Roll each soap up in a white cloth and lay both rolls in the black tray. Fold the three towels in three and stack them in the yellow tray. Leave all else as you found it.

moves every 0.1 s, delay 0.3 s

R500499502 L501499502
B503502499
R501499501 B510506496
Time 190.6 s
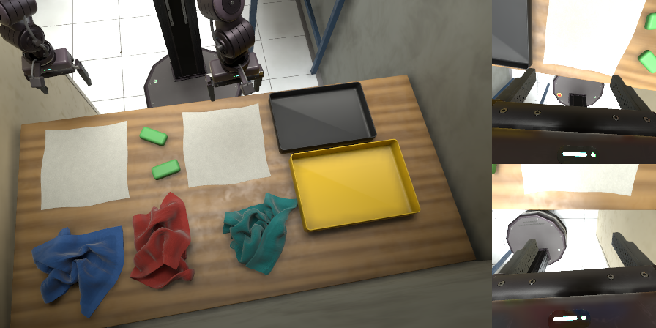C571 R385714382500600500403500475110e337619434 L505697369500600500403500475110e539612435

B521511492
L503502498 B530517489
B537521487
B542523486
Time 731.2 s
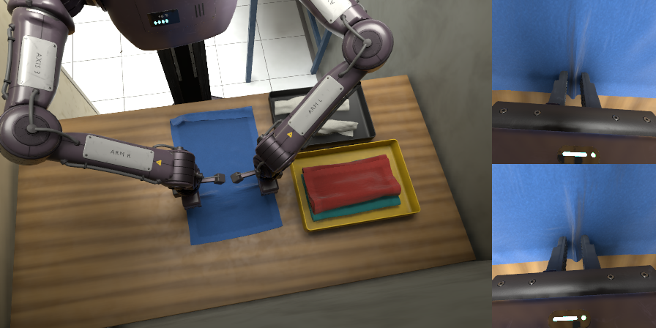C571 R474751311500600500522500403017e415636311 L527751321499600500478500598018e571637362

R499502501500500500497
L500502501500500500497
R499502502500500501497
L499501501500500500497
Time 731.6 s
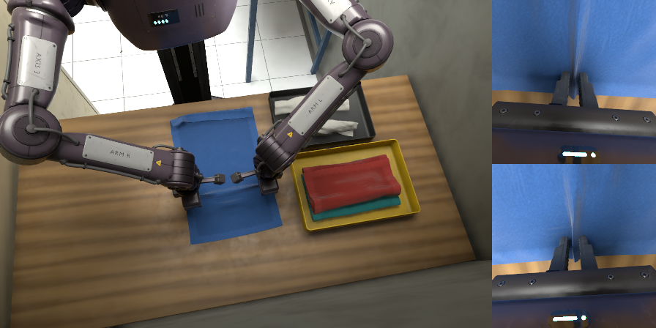C571 R474751311500600500522500403012e415636311 L527751321499600500478500598013e571638362

R499502501500500500497
L500502501500500500497
R499502502
hold
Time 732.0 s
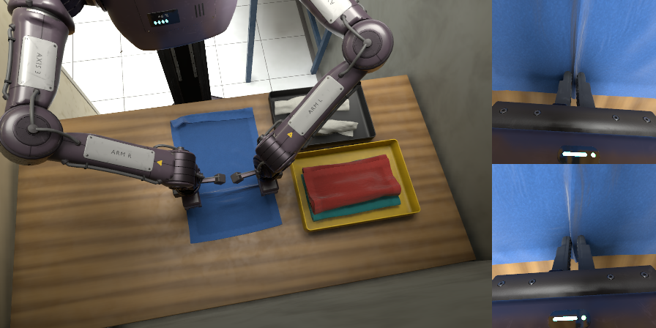C571 R474751311499600500522500403005e416636311 L527751321499600500478500598007e571638362

hold
hold
L500501501500500500507
hold
hold
L499502501
L499502501500500499507
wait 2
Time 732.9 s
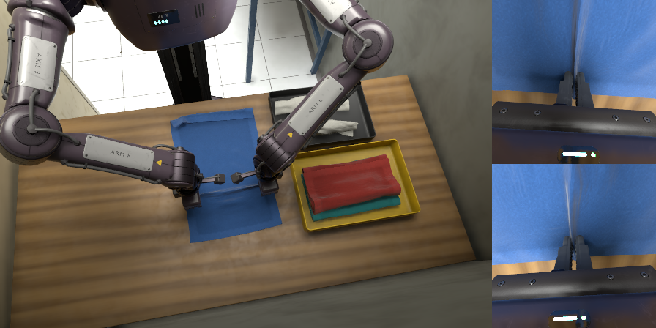C571 R474751311500600500522500403005e416636311 L527751321499600500478500598005e571638362

hold
hold
R499502502501500500490 L500502501500500501490
hold
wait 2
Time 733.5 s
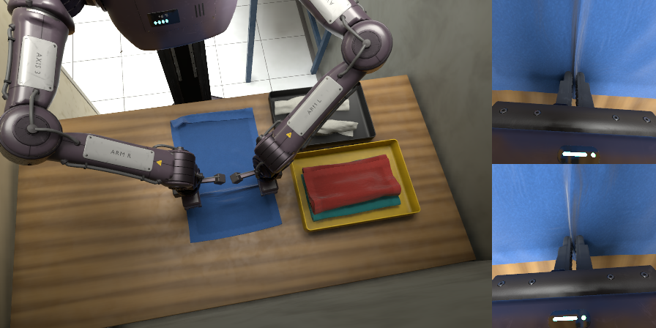C571 R474751311500600500522500403005e416636311 L527751321500600500478500598005e570638362

hold
hold
hold
R499497502 L499497501
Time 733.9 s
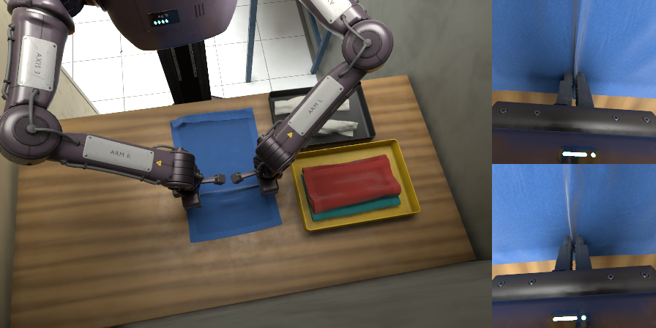C571 R474751311500600500522500402004e415636311 L527751321499600500478500598004e571638362

R499491502 L499491502
R500481501 L500481502
R500471501 L500470502500499499500
R500463501499499500500 L499462502
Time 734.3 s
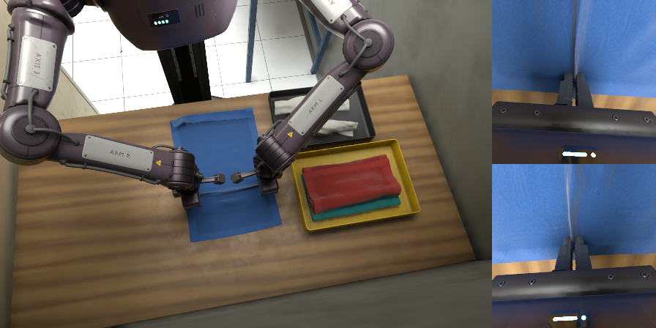C571 R474750311500600501522501403004e415635311 L527750321499600500478500598004e571637363

R499459501e494476499 L499459502e506477504
R501458498499499500500e496475501 L500459500499499500500e505477503
R502459494498499500500e495477501 L502459496498499499500
R503460492497499499500e495478502 L503460493498499499500
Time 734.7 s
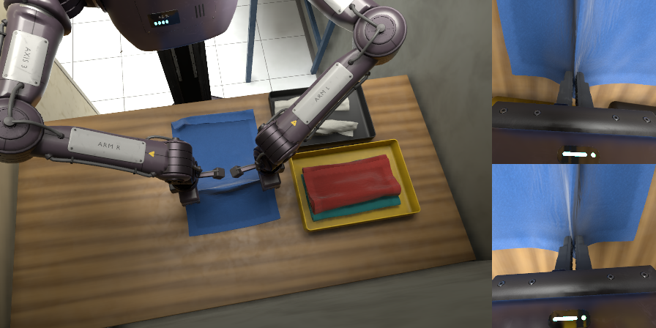C571 R474735311500600500523500403004e411627310 L527735322500600499477501597004e575628365

R504460489496500499500 L503460491497499499500
R504461488496500499500 L503461490496500499500
R505461488496499499500 L504460489495500498500e500476505
R505461487495499499500e500476505 L504460489495499498500e497471504
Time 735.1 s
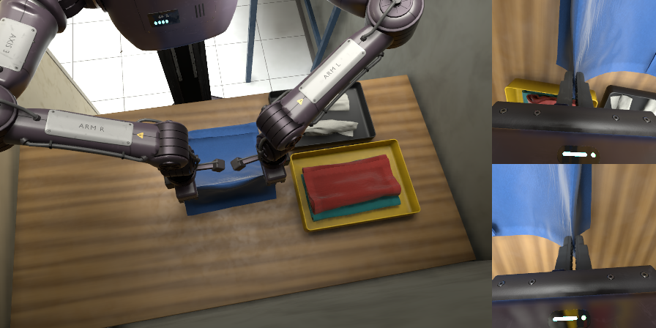C571 R476717307501600495524495403004e408616311 L528717318501600496476505597004e577619368

R505461486495499499500e502469508 L505461488496499499500e496473504
R505462484495500499500e502472508 L505462486495500499500e494473505
R506463482494500498500e501478507 L505463483494500498500e493475504
R506465480494500498500e502476509 L505465481494500498500e494481503
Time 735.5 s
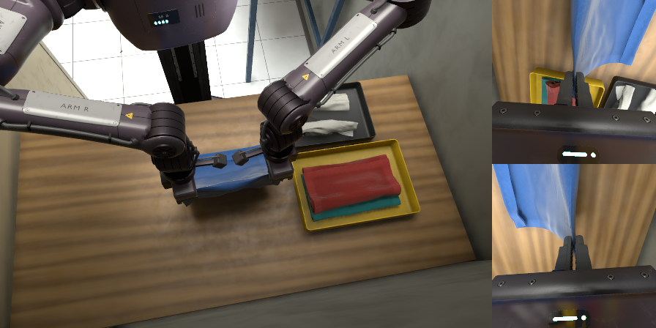C571 R478701302502599490525489404004e407609313 L530701314503599489475511596004e577610370

R506466477493500498500e504476510 L505466479493500498500e494486502
R506466476493500498500e504482508 L506467477493500498500e494488501
R507467476493500498500e504487506 L507468477493500498500e491484501
R507472473492500498500e506491504 L507471474493500498500e488481500
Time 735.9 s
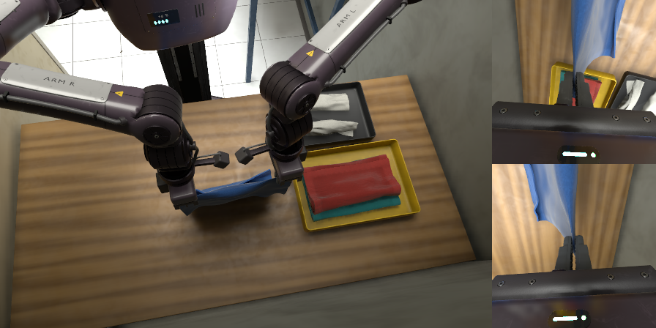C571 R480685293505598481524481405004e407596317 L532685305505598481476519595004e575599373

R507477472492500498500e508494503 L507477472492500498500e488487497
R507485472493500498500e509498501 L507485472493500498500
R507492474494500498500e510501499 L507492475494500498500
R505497481496500499500 L506496481495500499500
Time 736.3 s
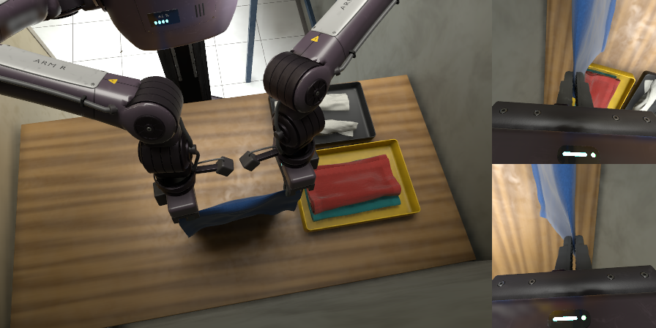C571 R484671279507595470524469408004e409589321 L535671292508595470476531592004e571590374

R503498488497500499500 L504498489497500499500
L501499496
R500499501
R499499502
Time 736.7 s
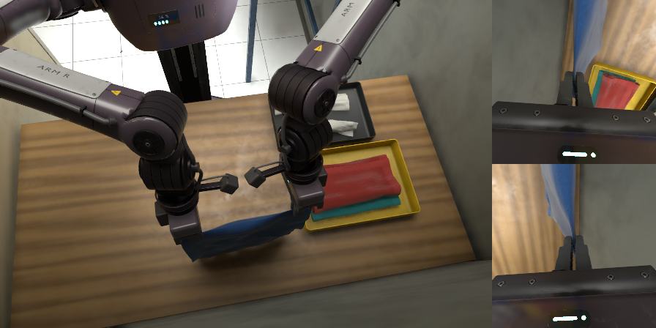C571 R486669270509593465523464410004e411589320 L538669283509593464477537590004e569590372

hold
hold
hold
L500499501
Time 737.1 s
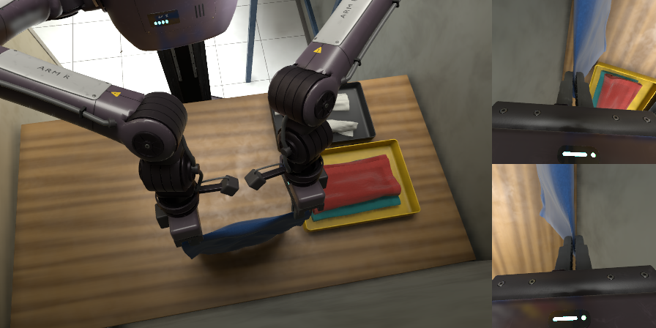C571 R486669270509593464523462410004e411589320 L538669283510593464477538590004e568590371

hold
hold
hold
hold
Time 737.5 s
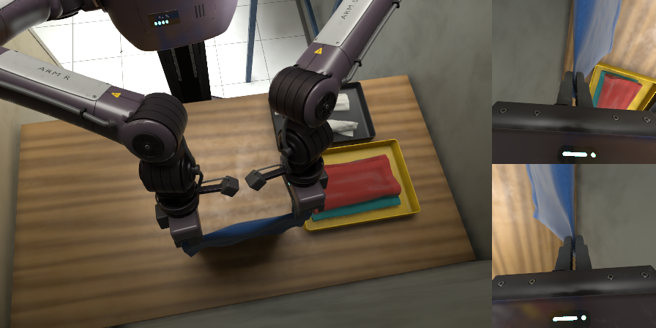C571 R486669269509593464523463410004e411589320 L538669283510593464477537590004e568591371

hold
hold
hold
hold
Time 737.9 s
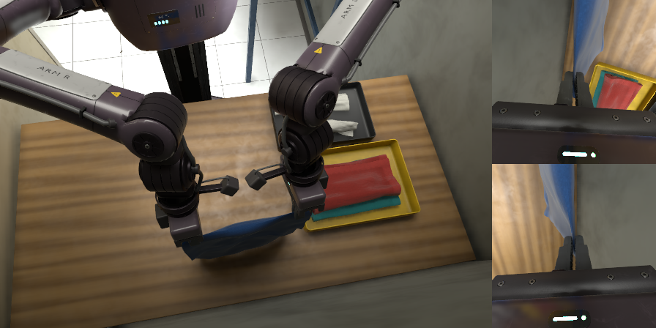C571 R486669269509593464523462410004e411589320 L538669283510593464477537590004e568591371

hold
hold
hold
hold
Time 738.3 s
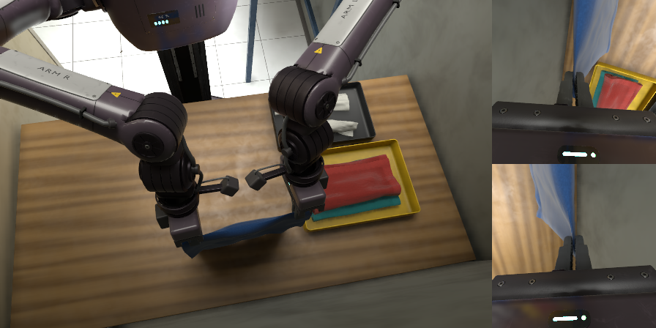C571 R486669269509593464523462410004e411589320 L538669283510593464477537590004e568591371

hold
hold
hold
hold
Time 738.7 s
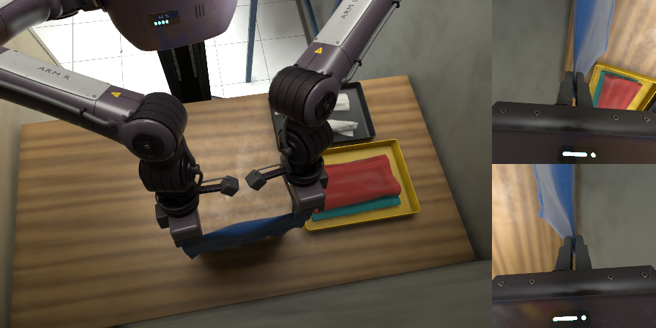C571 R486669269509593464523462410004e411589320 L538669283510593464477537590004e568591371

hold
hold
hold
hold
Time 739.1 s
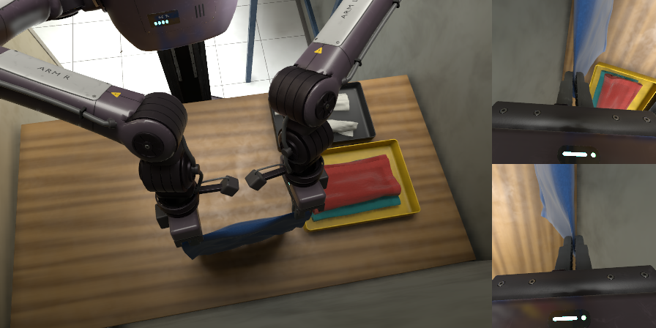C571 R486669269509593464523462410004e411589320 L538669283510593464477537590004e568591371

hold
hold
hold
hold
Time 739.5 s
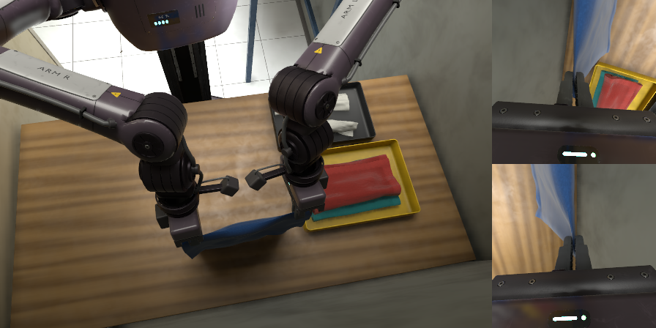C571 R486669269509593464523462410004e411589320 L538669283510593464477537590004e568591371

hold
hold
hold
hold
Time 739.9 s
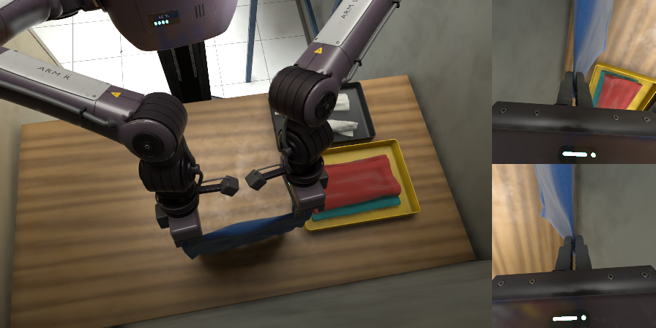C571 R486669269509593464523462410004e411589320 L538669283510593464477537590004e568591371

hold
hold
hold
R499502502 L499502502
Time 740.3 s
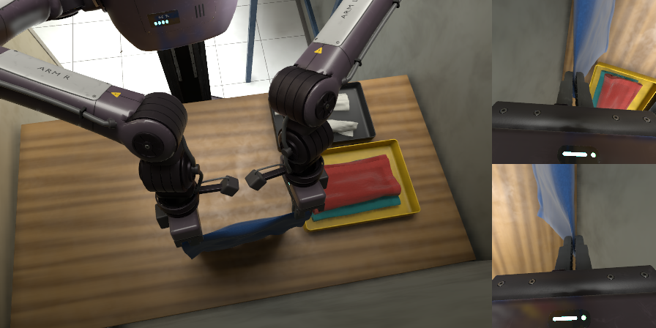C571 R486669269509593464523462410004e411589320 L538669283510593464477537590004e568591371

R499505503500500500500 L498505504
R498510506501500500500 L498510507500500501500
R497513511502499500500 L497513511501500501500
R495514518502499501500 L495514518502500501500
R493514524502500501500 L493514525503500501500
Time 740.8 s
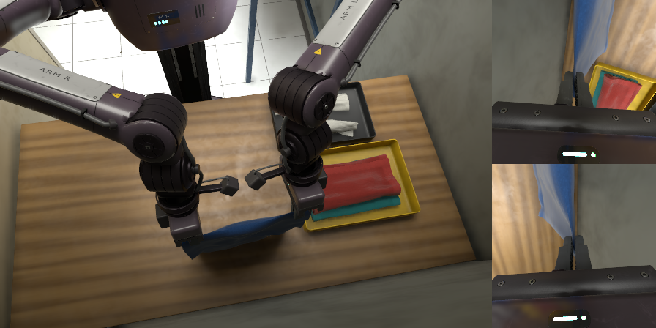C571 R486671270509593464523463410004e411590320 L538671284510593464477537590004e569592371

R492514529503500501500 L491514530503500501500
R491515532504500501500 L490515532503500501500
R491518531504500501500e496504498 L491517531504500501500e506504503
R491521530503500501500 L492520530504500501500e505505502
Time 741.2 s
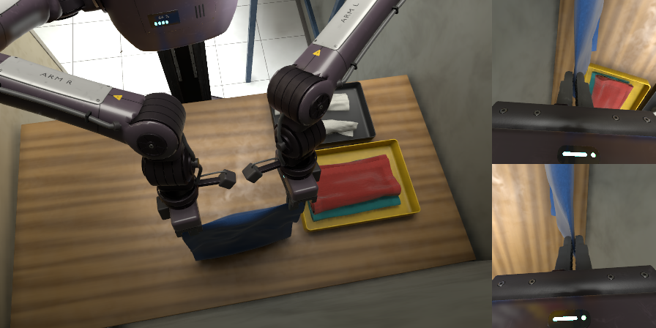C571 R484678278508594468524467409004e408592319 L536678292508594468476533591004e573594373

R491523529503500501500 L492523529504500501500e505509500
R492525528504500501500 L492526528504500501500e505510499
R492525527 L492526527503500501500e504510499
R492525527502500500500 L492525527
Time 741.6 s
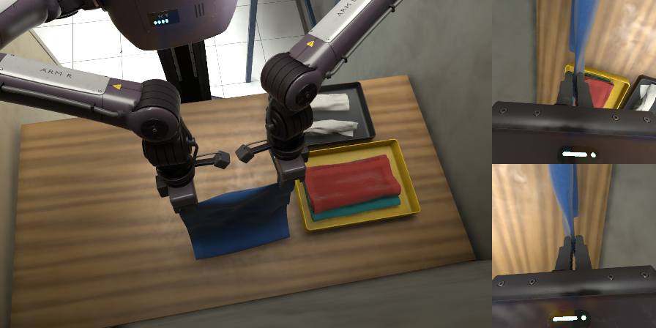C571 R480686292507596472525472407004e406595318 L532686305507596472476528593004e576597375

R492524528502500500500 L492524528501500500500
R492524528 L492523527
R492524527 L492524527
R492524526 L493524527
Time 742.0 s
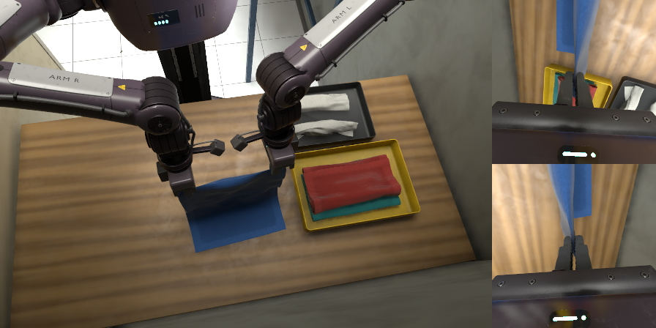C571 R477698304506597476525475406004e406600316 L529698317506597476476525594004e579601375

R493524526e511511495 L493524526e501511496
R493524526 L492524526e498511493
R493523525499500500500 L492523525499500500500
R492523523498500500500 L493522523498500500500
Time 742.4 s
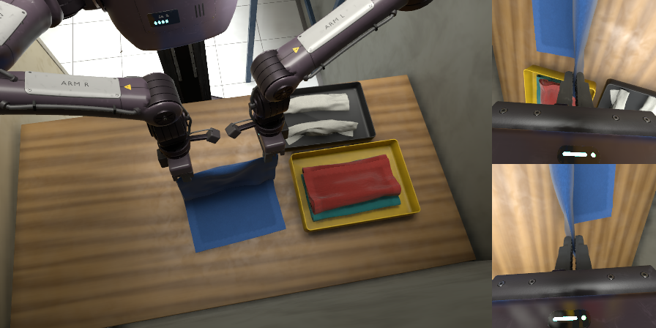C571 R474709315506597477525476406004e409605314 L526709329506597476476525594004e580606374

R494522522496500499500 L494522521497500499500
R494522520495500498500 L494522520495500499500e502529495
R494521519495500498500 L494521519494500499500e505533499
R495521519495500499500 L495521519494500498500e504536501
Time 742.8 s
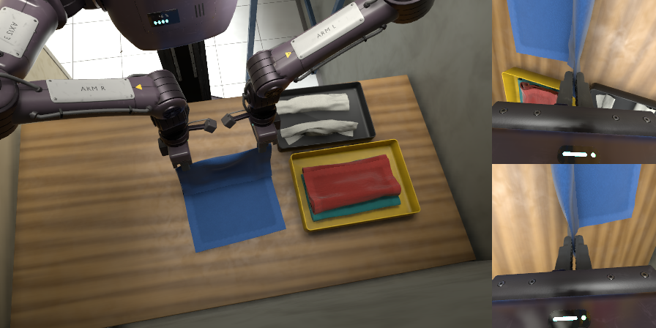C571 R472719326507596474525473407004e416612312 L523719339506596474476527593004e579613371

R495521518494500499500 L495521518494500498500e502535502
R495520517494500498500 L495520517494500498500e502534504
R495520515494500498500 L495519515494500499500e501527506
R495519513494500499500 L496518512494500499500
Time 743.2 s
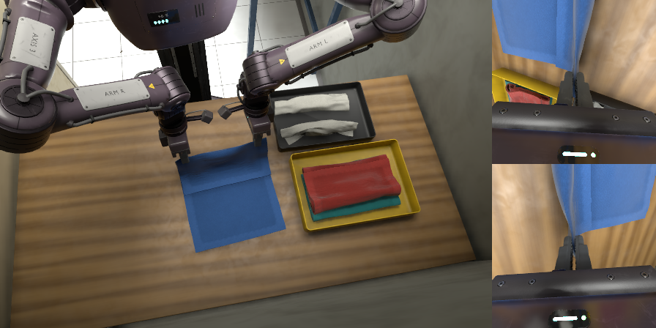C571 R470729334509594467524465409004e427622311 L521729348509594466476535591004e581628371

R496517511494500499500 L496517511495500498500
R497516509494500498500 L496516509495500498500
R497514507495500498500 L497514507495500499500
R498511506496500499500e514515507 L497511506496500499500
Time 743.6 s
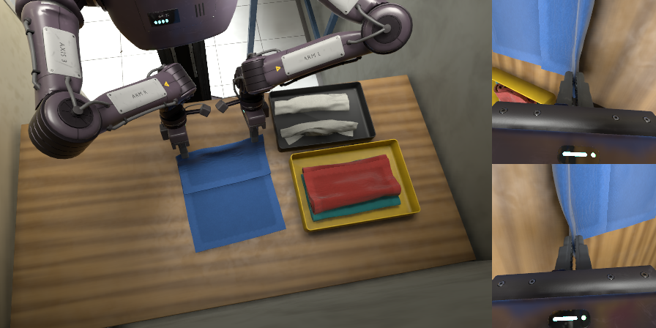C571 R468737340510591459523458412004e436630313 L520737353510591459477542588004e581637372

R498508505497500499500e511510506 L498507504497500499500
R499505504 L499504503
R499502502499500500500 L499502501
L499500500499500500500
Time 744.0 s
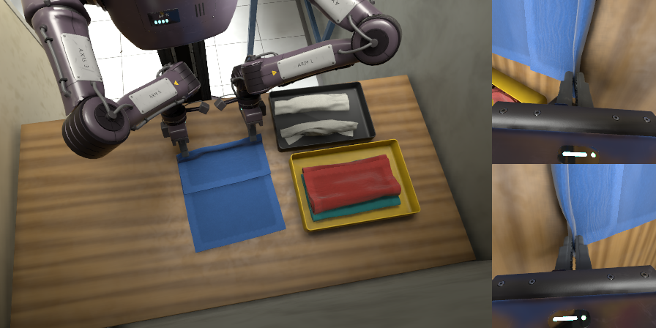C571 R467744343512587453522451416004e445641318 L519744357512587453478549584004e577641369

L499499501
hold
hold
hold
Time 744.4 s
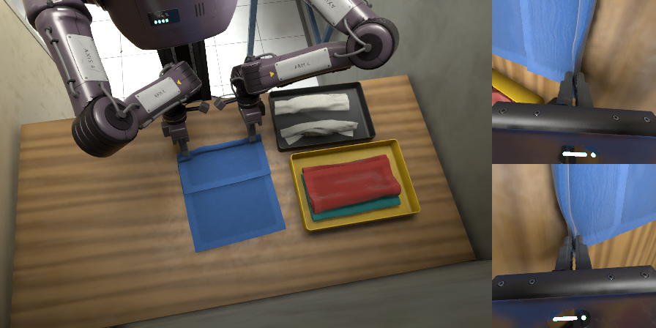C571 R467745343513587452522450416004e445642318 L519745357512587452478550584004e575640367

hold
hold
R498500500 L498500500
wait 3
R499499502499500500500 L498500501
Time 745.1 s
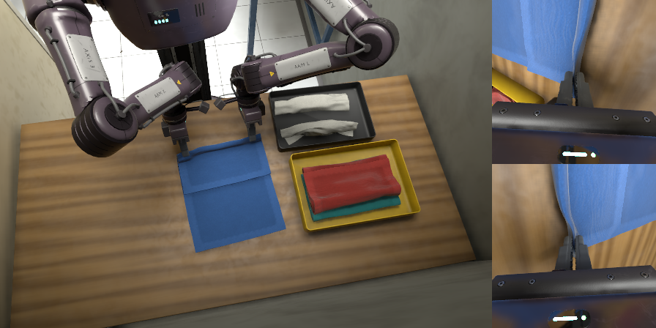C571 R467745343513587452522450416004e445642318 L519745357512587452478550584004e575640367

R499500502 L498500502499500499500
R499501503498500499500 L498501503498500499500
R498502504497500499500 L498501504497500499500
R498502505497501499500 L498501504497501499500
